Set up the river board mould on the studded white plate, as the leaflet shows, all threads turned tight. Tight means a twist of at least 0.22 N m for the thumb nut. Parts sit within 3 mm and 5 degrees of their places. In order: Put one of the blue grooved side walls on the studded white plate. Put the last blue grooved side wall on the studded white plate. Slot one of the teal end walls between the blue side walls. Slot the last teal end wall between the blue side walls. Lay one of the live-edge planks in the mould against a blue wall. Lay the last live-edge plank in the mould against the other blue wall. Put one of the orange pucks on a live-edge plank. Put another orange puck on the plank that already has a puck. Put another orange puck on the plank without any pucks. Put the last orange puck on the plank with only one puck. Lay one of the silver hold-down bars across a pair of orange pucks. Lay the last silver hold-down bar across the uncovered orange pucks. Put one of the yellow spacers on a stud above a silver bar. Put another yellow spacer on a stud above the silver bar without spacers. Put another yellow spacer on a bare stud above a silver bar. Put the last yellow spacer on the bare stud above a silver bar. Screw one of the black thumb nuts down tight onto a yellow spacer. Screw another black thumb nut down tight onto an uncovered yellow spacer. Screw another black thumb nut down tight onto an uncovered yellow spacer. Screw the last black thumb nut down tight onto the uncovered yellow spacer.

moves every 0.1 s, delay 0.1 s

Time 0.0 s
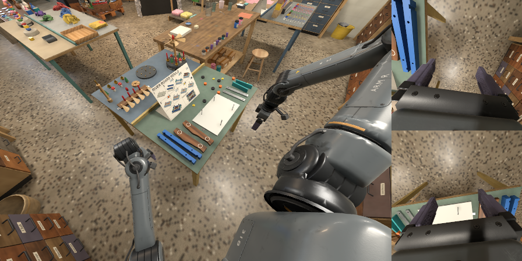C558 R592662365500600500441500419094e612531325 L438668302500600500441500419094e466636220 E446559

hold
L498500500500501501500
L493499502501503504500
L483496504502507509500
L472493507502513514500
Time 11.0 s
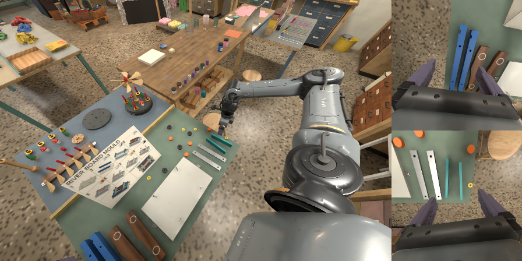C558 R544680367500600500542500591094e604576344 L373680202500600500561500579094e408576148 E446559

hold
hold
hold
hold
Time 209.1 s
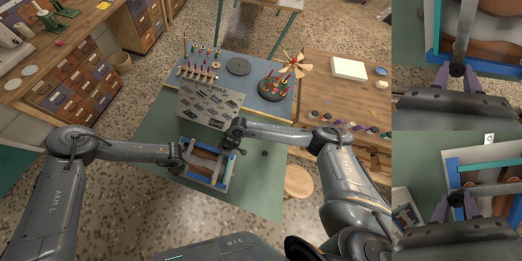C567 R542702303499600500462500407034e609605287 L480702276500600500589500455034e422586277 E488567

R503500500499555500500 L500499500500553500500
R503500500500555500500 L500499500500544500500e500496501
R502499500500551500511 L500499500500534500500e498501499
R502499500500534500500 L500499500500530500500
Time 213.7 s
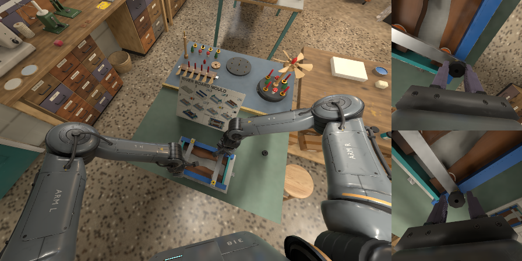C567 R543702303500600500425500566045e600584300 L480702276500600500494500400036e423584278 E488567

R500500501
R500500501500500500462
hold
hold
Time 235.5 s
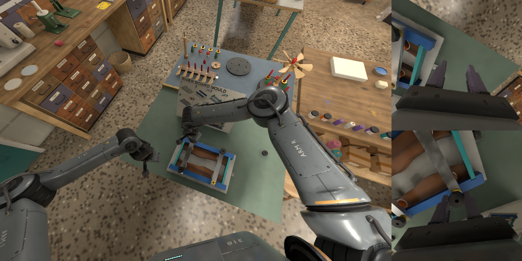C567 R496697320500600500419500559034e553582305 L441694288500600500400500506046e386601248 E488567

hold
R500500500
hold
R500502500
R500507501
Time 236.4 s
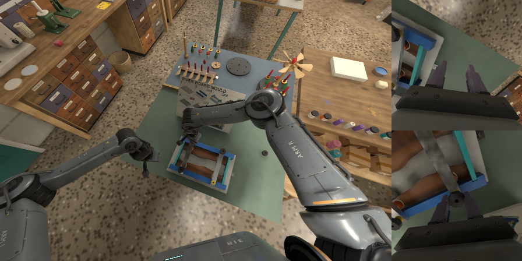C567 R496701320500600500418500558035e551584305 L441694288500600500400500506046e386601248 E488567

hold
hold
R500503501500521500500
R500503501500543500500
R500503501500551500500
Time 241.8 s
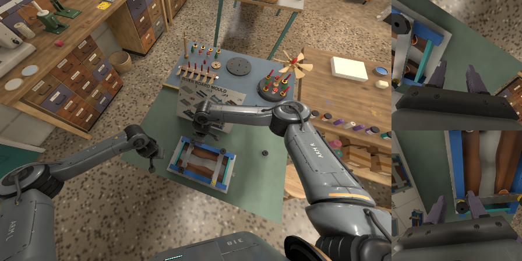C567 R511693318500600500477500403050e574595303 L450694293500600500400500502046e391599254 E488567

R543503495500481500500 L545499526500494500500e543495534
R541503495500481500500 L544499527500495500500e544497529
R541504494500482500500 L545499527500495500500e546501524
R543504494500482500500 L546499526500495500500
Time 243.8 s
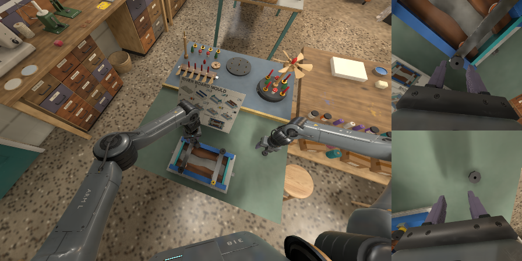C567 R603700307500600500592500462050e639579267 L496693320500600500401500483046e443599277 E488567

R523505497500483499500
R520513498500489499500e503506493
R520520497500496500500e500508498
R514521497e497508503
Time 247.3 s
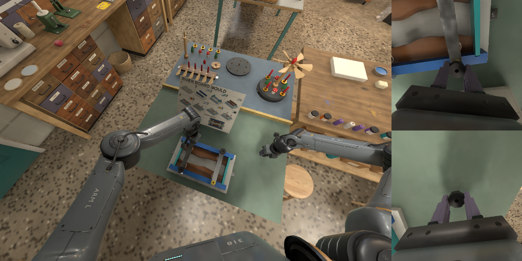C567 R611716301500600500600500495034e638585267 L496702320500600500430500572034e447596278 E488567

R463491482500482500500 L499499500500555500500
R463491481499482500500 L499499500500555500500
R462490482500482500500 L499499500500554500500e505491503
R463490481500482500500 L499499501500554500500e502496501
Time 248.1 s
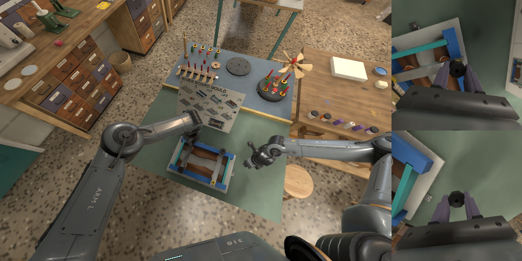C567 R581708286500600501589499545034e633587274 L496702320500600500571500570034e451589280 E488567

R463490482499481500500 L499499501500555500500e500498500
R462490482500482501500e477511519 L500499501500555500500e500500499
R463491482500482501500 L500499501500554499500e499499500
R463491481500482500500 L500499501500554499500e498497500
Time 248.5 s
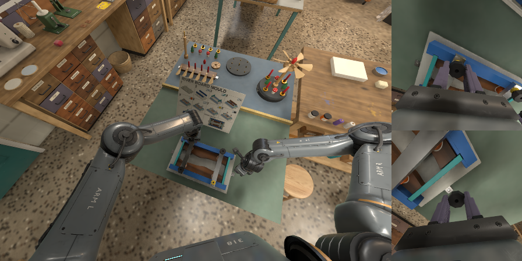C567 R564703277500600500572500569034e624590283 L496702320500600500600500493034e451589280 E488567

R463490482500482500500 L500499501500555500500e500499500
R463490482500482500500 L500499501500555500500e498500499
R463490482499482500500 L500499501500555499500e497500500
R463491482500482500500 L500499501500554500500e500499500
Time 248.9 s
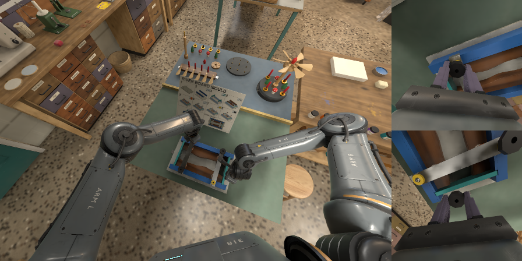C567 R546698268500600500547500588034e608595293 L496702320500600500554500416034e451588280 E488567

R464491483500482500500 L500499501500554500500e500499500
R470492485500484499500 L500499501500555499500e499498501
R477496489500488499500e460500510 L500499500500552500512e501496501
R486505493500493500500e476501505 L500499500500535500500
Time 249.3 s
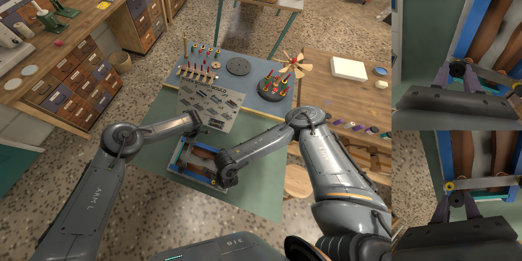C567 R531695260500600500522500598034e586598300 L496702320500600500473500404034e451588280 E488567

R493511497500494500500 L500499500500516500500
R498508499500477500500 L500498500500505500500
R500502500500458501500
R500500501499449501500
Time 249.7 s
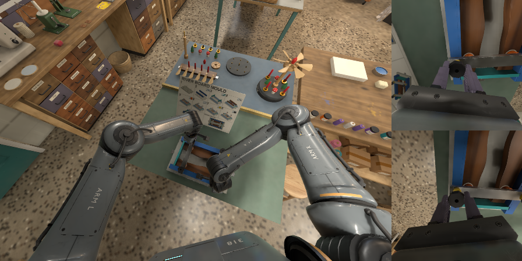C567 R527697258501600500509500600034e579598302 L496702320500600500443500418035e452586281 E488567

R501500500499447500500 L501501500
R500500500500447500500e487487505
R500500500500448500500
R500500500500447500500
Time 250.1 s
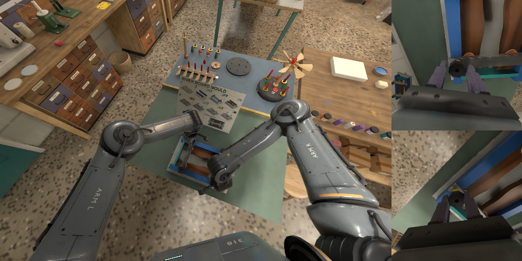C567 R527697258500600500437500577034e575594304 L496702320500600500443500418046e452587281 E488567

R500500500500451500500
R500500500500470500500
R500499500500490500500
R500499499500498500500
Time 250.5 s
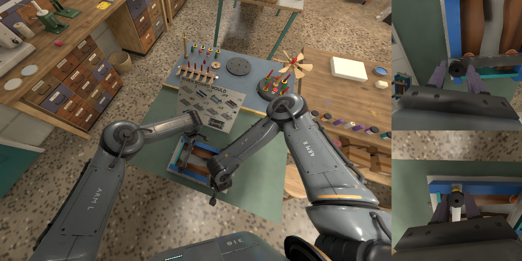C567 R527698258500600500401500515034e571590305 L496702320500600500443500418046e452587281 E488567

R500500500
hold
R500501500 L500500500500497500500
R500504500 L500500500500477500500
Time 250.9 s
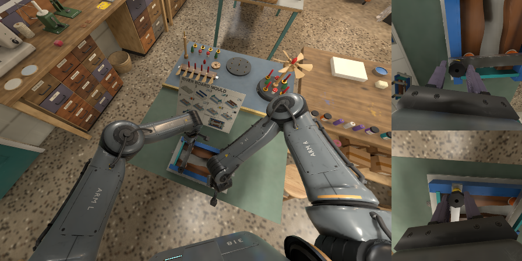C567 R527697258500600500401500511034e571589305 L496702320500600500444500417046e452587281 E488567

R500508501 L500500500500456500500
R500509501 L500500500500447500500
R500508500 L500500500500446500500
L500500500500446500500
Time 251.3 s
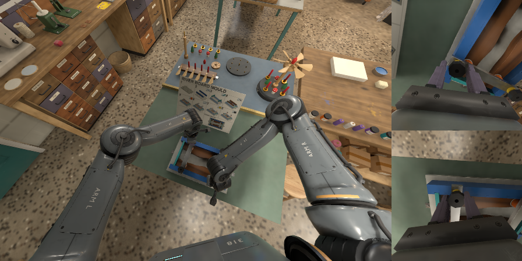C567 R526701259500600500401500511035e571591305 L496701320500600500505500400046e449591280 E488567

R500503500 L499500500500445500500
L499500500500446500500
L500500499500446500500
L500500499500445500500
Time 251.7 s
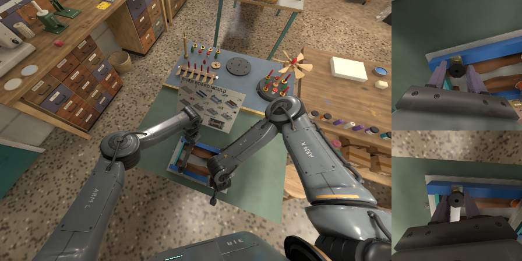C567 R526701258500600500401500511034e571592304 L496701320500600500578500437046e447598278 E488567

L500500500500445500500
L500500500500446500500
L500500500500446500500
L499500500500446500500
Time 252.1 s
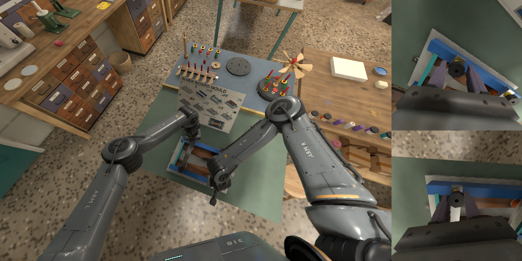C567 R526701258500600500401500511034e571592304 L496701320500600500599500516046e446604275 E488567

L500500500500446500500
L500501499500445500500
L500501499500445500500
L499500500499446500500
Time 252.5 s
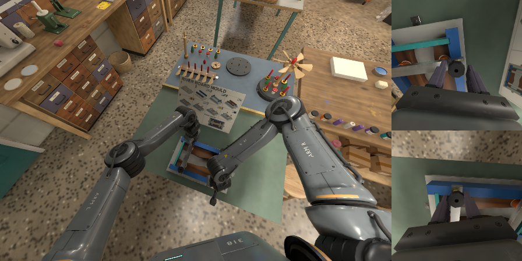C567 R526701258500600500401500511034e571592304 L496702320500600500554500584046e445609273 E488567

L500500500499446500500
L500500499500445500500
L500500500500446500500
L500500500500446500500
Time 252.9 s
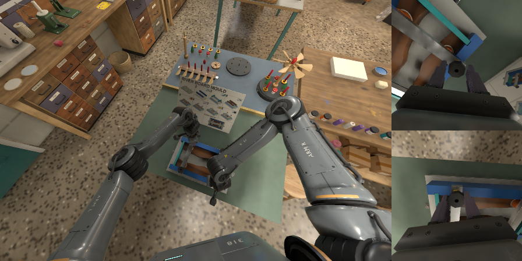C567 R526701258500600500401500511034e571592304 L496702320500600500474500597046e446614270 E488567

L501500500500445500500
L500500500500446500500
L500500500500446500500
L500500499500446500500
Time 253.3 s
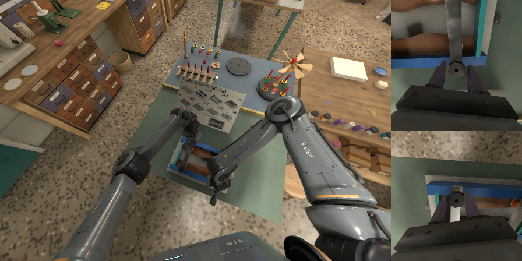C567 R526701258500600500401500511034e571592304 L496701321500600500411500546046e447618267 E488567

L500500499499449500460
L500501499499465500460
L500501500500482500460
L499501500500493500500
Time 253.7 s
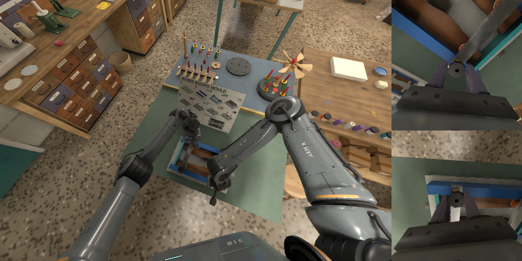C567 R526701258500600500401500511034e571592304 L496702320500600500401500484045e449621265 E488567

L499500500500498500461
hold
hold
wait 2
R500503500500521500500 L500500500500524500500
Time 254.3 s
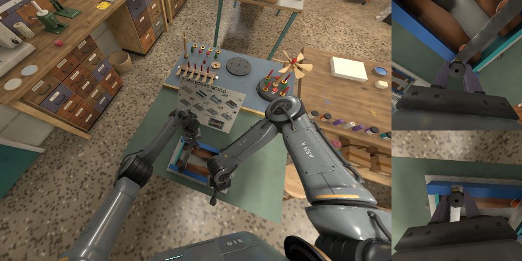C567 R526701258500600500401500511034e571592304 L496702320500600500402500480034e449622265 E488567

R500503500500543500500 L500500500501547500500
R500503500500551500500 L500500500501554500500
R500503500500552500500 L500500500500554500500
R500503500500552500500 L500500500500554500500
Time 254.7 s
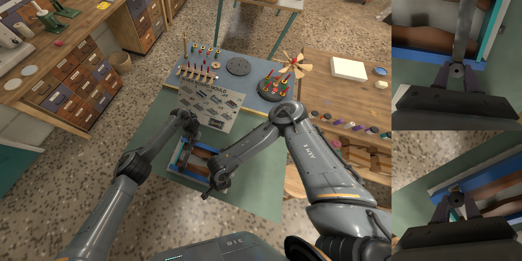C567 R527701258500600500424500565034e575596303 L496702320500600500411500545034e448619267 E488567

R500503501500552500500e508511494 L500500500500555500500
R500502501500552500500 L500500500500555500500
R500502501500552500500 L500499500500554500500
R499502501500552500500 L500499500500554500500e497488507
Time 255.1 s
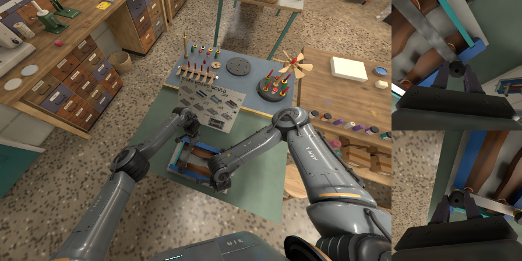C567 R527701258500600500493500600034e580600301 L496702320500600500474500597034e447615269 E488567

R499502501500552500500 L500499501500555500500
R499502501500552500500 L500499501500555500500
R500502501500553500500 L500499501500555499500
R500502501500553500500 L500499501500554500500
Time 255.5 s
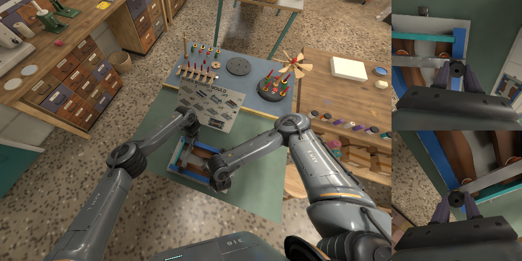C567 R527701258500600500557500582034e584606298 L496702320500600500545500589034e446610272 E488567

R500502502500552500500e506509494 L500499501500554500500
R500502502500552500500e503505496 L500499501500555500500
R500502502500552500500e500499500 L500499501500555500500
R500502502500552500500 L500499501500554500500
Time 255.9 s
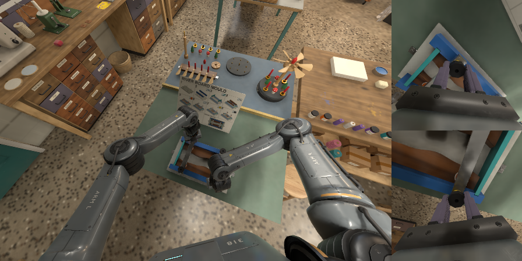C567 R526701258500600500600500507034e586609295 L496702320500600500599500516034e446605275 E488567

R500502502500552500500e500500500 L500499501500554499500
R500502502500552500500e499498502 L500499501500555499500
R500502502500552500500 L500499501500555500500
R501502502500552500500e502501499 L500499501500554500500
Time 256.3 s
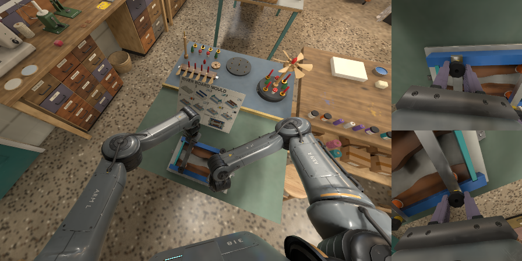C567 R526701258500600500576500435034e586609296 L496702320500600500578500437034e447600277 E488567

R501502502500552500500e500498501 L500499501500554499500
R501502501500552500500 L500499501500555499500
R501502501500552500500e501499500 L500499501500555500500
R501502501500553500500e499497502 L500499501500554500500
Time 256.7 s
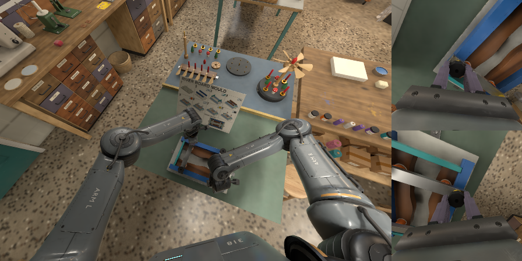C567 R526701258500600500508500400034e586610295 L496702320500600500506500400034e448594279 E488567

R501502501500553500500 L500499501500551500511
R501502501500552500500 L500499500500535500500
R501502501500548500500 L500499500500516500500
R501502501500530500500 L500499500500505500500
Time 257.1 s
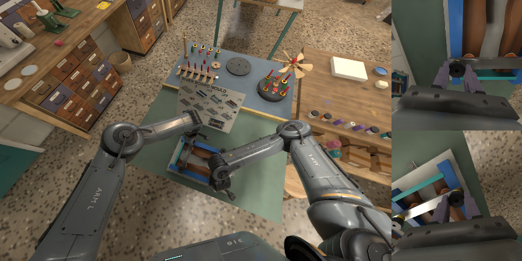C567 R526701258500600500435500424034e587611294 L496702320500600500446500416034e451588280 E488567

R501502501500511500500
hold
L500500500500500500500
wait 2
R501502501500500500512
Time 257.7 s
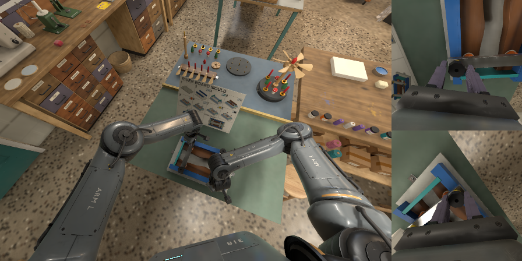C567 R526701258500600500423500436034e588612293 L496702320500600500444500417045e451588281 E488567

hold
hold
R500501500
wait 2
R500500500500488500500e492487509 L500500500500488500500
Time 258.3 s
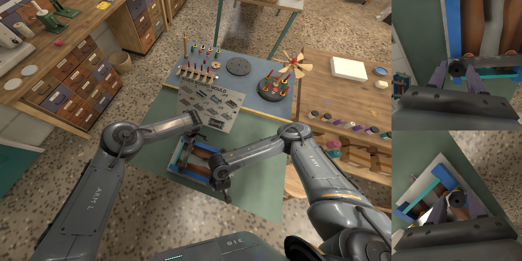C567 R526701259500600500423500436046e589613293 L496702320500600500444500417045e451588281 E488567

R500500500500466500500e487481514 L501500500500465500500
R499500501500450500500 L500500501500450500500
R500500500500446500500e491488508 L499501500500446500500
R500500500500446500500e494491506 L500500499500446500500
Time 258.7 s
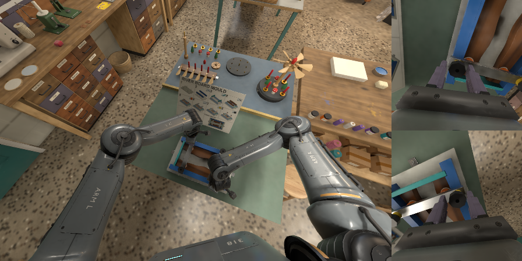C567 R526702259500600500458500409046e585607297 L496702320500600500486500401045e449591280 E488567

R500500500500446500500 L500500500500446500500
R500500500500445500500 L500500500500446500500
R500499500500445500500 L500501500500445501500
R500500500500445500500 L500501500500445501500
